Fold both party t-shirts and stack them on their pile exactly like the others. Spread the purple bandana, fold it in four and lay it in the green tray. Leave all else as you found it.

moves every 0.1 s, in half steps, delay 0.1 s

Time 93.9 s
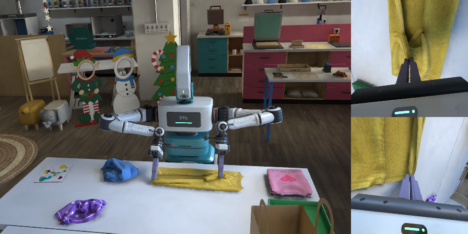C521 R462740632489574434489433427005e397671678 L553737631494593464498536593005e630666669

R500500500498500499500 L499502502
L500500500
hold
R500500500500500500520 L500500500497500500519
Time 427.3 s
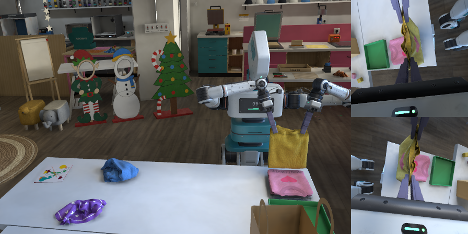C521 R627682647526590466485469406008e535633670 L659682641465590476515531594008e743654690

hold
hold
hold
hold
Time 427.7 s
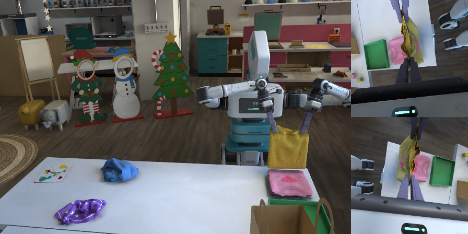C521 R627682647526590466485469406008e535633670 L660682641465590476515531594008e743654690

hold
hold
hold
hold
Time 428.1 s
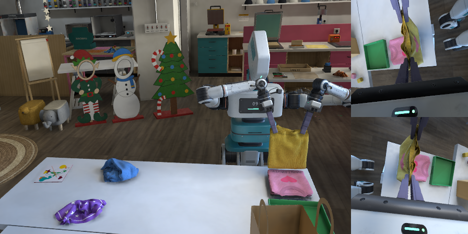C521 R627682647526590466485469406008e535633670 L659682641465590476515531594008e743654690

hold
hold
hold
hold
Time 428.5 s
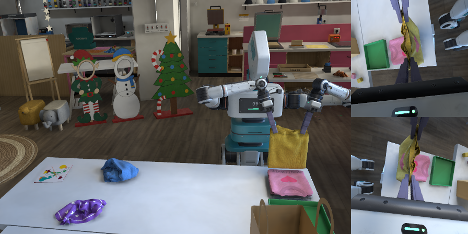C521 R627682647526590466485469406008e535633670 L659682641465590476515531594008e743654690

R500506497501502498500 L500506497
R499514492 L499514492503500500500
R496520482503500500500 L498520483
R495522473506500499500e495512496 L495520473506500499500
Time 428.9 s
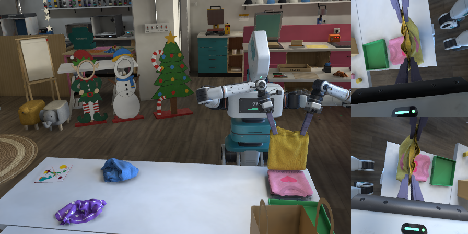C521 R626684645526591467485470406008e535634670 L659684640465591477515530594008e743654690

R494518465506500499500 L494516465506500499500
R492510458506500499500 L494512459506500499500
R493508457506500499500 L493510457506500499500
R493508457507500498500 L495508455507500498500e478494470
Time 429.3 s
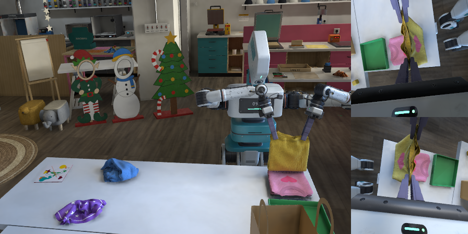C521 R625688637527592471485474405008e534638669 L658688632465592481515526596008e739655685

R493510457507500498500 L495510455507500498500e477492472
R493514457506500499500 L493514457506500499500
R494520459507500501500 L494518459506500499500
R495522461508502499500 L494522462507500498500
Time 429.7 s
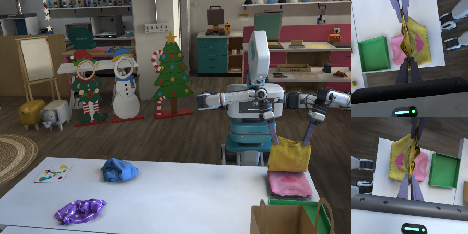C521 R623690628527593476485480403008e535642667 L656690622466593486515520597008e734654678

R494524462507502498500 L494526462507500498500
R496526464506500499500 L496526464506500499500
R496528464506500499500 L496528466506500499500
R496530466507500498500 L496530466506500499500
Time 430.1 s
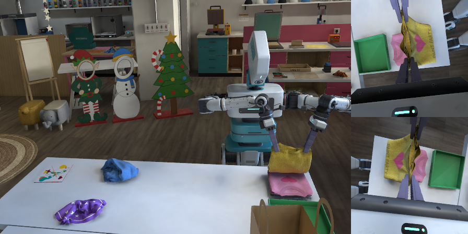C521 R622696619528594482485486402008e537647665 L655696614467594491516515598008e728655672

R495530468507500498500 L493532467508500499500
R495530468507500498500 L495532468508500499500
R496532469508500499500e518514494 L496532469507500498500
R496534469508500499500 L496534469507500498500
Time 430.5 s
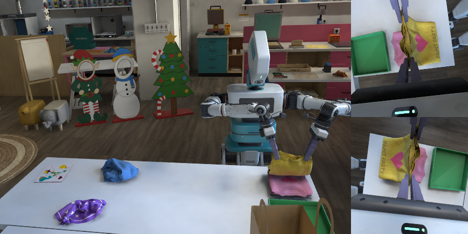C521 R621703612530595488485492402008e540652663 L654703607468595497516508598008e722657666

R495534471508502499500 L495534471508500499500
R495536473508502499500 L497536472508498499500
R495536473507500498500 L497536475507498498500
R497538475507500498500 L497536475507500498500
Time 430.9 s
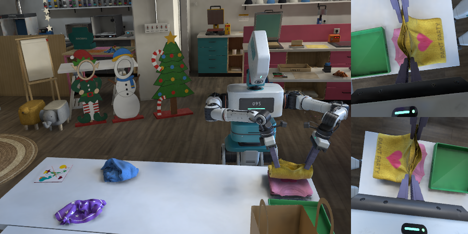C521 R620711606530595494484499401008e545656661 L653711600469595503516501599008e714660661

R497538475507500501500 L496538476508500499500
R496538476507500501500 L496540476508500499500e460508484
R496540479506500499500 L497542478506500499500
R498540480504502498500 L496538479504500498500
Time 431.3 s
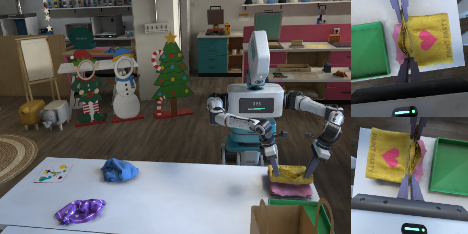C521 R619720600531595500485505401008e552661660 L652720595470595510516495599008e705663657

R499538482504502498500 L498538483504500498500
R498534483503500500500 L498534486503500500500
R499528489503500500500 L499528489
R498520493 L499518492501500498500
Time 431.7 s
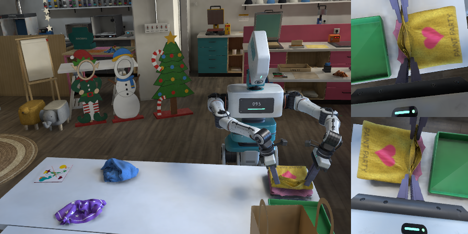C521 R619728597532595503484508402008e559666660 L652728592470595513516492598008e697666654

R498510496 L501510496
hold
L500504500
hold
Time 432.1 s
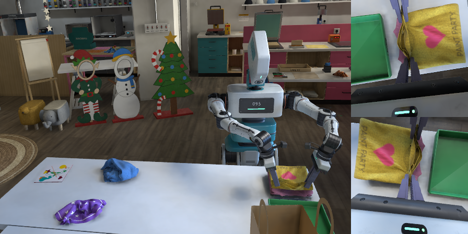C521 R618729596532595503484509402008e561667660 L652729591471595513516491598008e694667653

hold
hold
R500502500502500501532 L500502500500500500532
hold
hold
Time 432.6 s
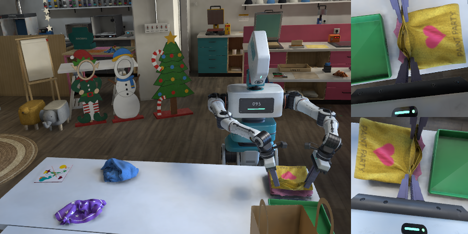C521 R618730596532595503484509402008e561667660 L651729591471595513516492598008e694667653

hold
hold
hold
hold
